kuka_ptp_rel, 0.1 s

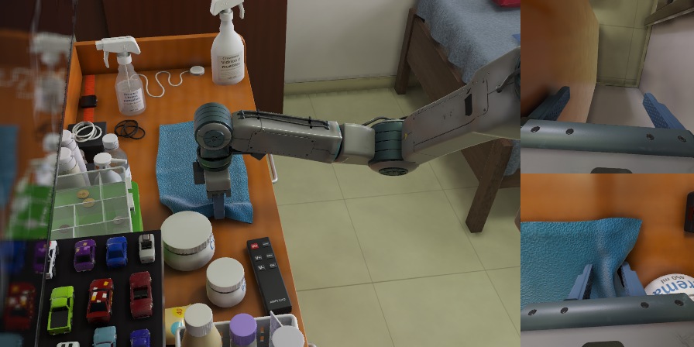R joints 17 35 87 35 -104 -3, 542 -499 808, 0 1 -100, -2 100 1, 40. L joints 25 0 89 0 -114 0, 600 239 817, 0 0 -100, 0 100 0, 110. Torso joints 761. Camera 577 367 1697, -10 -73 -68, -99 14 1

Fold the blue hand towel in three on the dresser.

R: PTP_REL {A1 0.00, A2 -0.31, A3 0.21, A4 -0.27, A5 -0.17, A6 0.13}
R: GRIP(49.8)
